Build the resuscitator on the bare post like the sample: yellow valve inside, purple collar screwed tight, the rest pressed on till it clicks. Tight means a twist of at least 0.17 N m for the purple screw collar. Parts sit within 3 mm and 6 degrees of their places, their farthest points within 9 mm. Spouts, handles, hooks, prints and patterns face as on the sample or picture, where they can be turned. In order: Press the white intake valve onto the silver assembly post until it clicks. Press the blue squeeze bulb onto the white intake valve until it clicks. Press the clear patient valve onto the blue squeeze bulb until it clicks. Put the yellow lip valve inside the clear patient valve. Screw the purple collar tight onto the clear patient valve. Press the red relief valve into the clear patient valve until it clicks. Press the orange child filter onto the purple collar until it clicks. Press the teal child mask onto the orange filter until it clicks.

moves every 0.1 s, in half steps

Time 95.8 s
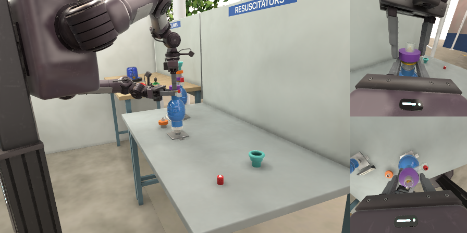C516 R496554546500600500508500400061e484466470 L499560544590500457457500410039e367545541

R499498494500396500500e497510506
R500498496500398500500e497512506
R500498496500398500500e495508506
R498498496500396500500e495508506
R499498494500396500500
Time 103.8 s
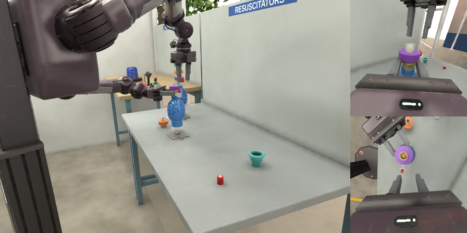C516 R508545534495600508582500557038e501459454 L499560544590500457457500410039e367545541

R542498456508534505500
R544498454508534505500
R544498454510534505500
R546498454510536503500
R544500456510536501500
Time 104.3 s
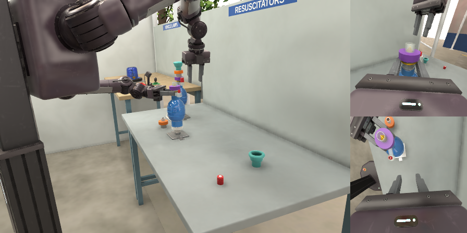C516 R521544522495598519596500526038e514461435 L499560544590500457457500410039e367545541

R542502456510534501500
R538504455510534501500
R536506453510534501500
R534508453512534501500
R530510453512534499500
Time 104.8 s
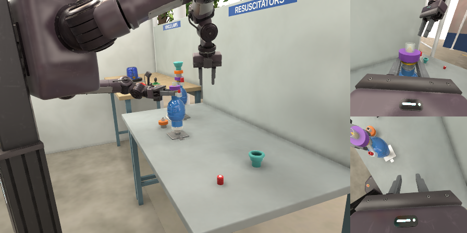C516 R532546510502595530600500493038e521466416 L499560544590500457457500410039e367545541

R528514449510534497500
R524518450510534497500
R520522450510534497500
R518524448510534497500
R513526447510534495500
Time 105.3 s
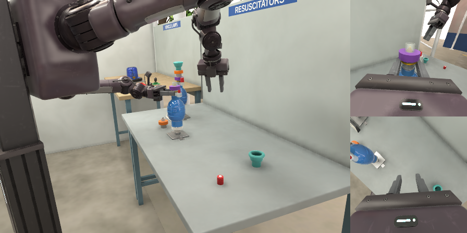C516 R539552496515592536592500461038e522473398 L499560544590500457457500410039e367545541

R509530445510534495500e496520452
R505534443510534495500e494520456
R503536444507534493500e492520457
R501538442507534493500
R497540442507534493500
